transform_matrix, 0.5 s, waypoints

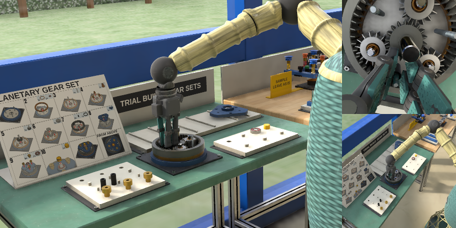R 740 -127 77, -1 0 -100, -96 27 1, 15. Camera -224 1076 615, 59 -75 -28, -79 -61 -6
matrix: -0.267 -0.964 -0.007 0.740 -0.964 0.267 -0.005 -0.127 0.006 0.005 -1.000 0.077; gripper: 0.015

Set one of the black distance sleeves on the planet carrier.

matrix: -0.267 -0.964 -0.006 0.741 -0.964 0.267 -0.003 -0.128 0.005 0.004 -1.000 0.077; gripper: 0.030
